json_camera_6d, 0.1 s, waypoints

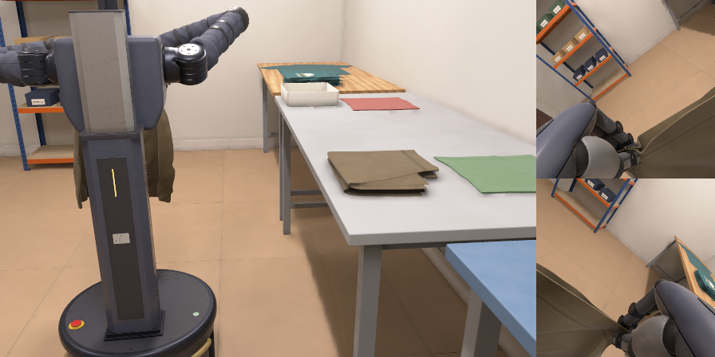R -442 -359 1926, -1 87 49, -14 -49 86, 0, tips 17 39 125, 21 49 125, 8 50 127, -12 46 121, -27 88 110. L -760 -343 1885, -1 87 50, 14 49 -86, 0, tips 19 -40 125, 23 -54 126, 5 -48 126, -13 -47 121, -28 -49 109. Base. Camera 1230, -1 -94 -33
{"right": {"position": [-0.442, -0.359, 1.926], "rotation": [-0.991, 0.060, -0.121, -0.135, -0.486, 0.863], "gripper": 0.000, "thumb": [0.017, 0.039, 0.125], "index": [0.021, 0.049, 0.125], "middle": [0.008, 0.050, 0.127], "ring": [-0.012, 0.046, 0.121], "little": [-0.027, 0.088, 0.110]}, "left": {"position": [-0.760, -0.343, 1.885], "rotation": [0.990, -0.060, 0.126, 0.139, 0.493, -0.859], "gripper": 0.000, "thumb": [0.019, -0.040, 0.125], "index": [0.023, -0.054, 0.126], "middle": [0.005, -0.048, 0.126], "ring": [-0.013, -0.047, 0.121], "little": [-0.028, -0.049, 0.109]}, "base": [0.000, 0.000, 0.000]}

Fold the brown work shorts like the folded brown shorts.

{"right": {"position": [-0.443, -0.360, 1.927], "rotation": [-0.991, 0.060, -0.122, -0.136, -0.485, 0.864], "gripper": 0.000, "thumb": [0.019, 0.072, 0.109], "index": [0.019, 0.030, 0.116], "middle": [0.005, 0.038, 0.120], "ring": [-0.012, 0.048, 0.122], "little": [-0.027, 0.089, 0.110]}, "left": {"position": [-0.761, -0.344, 1.886], "rotation": [0.992, -0.058, 0.117, 0.130, 0.493, -0.861], "gripper": 0.000, "thumb": [0.019, -0.074, 0.109], "index": [0.020, -0.034, 0.118], "middle": [0.005, -0.038, 0.121], "ring": [-0.013, -0.047, 0.121], "little": [-0.028, -0.049, 0.109]}, "base": [0.028, 0.000, 0.000]}
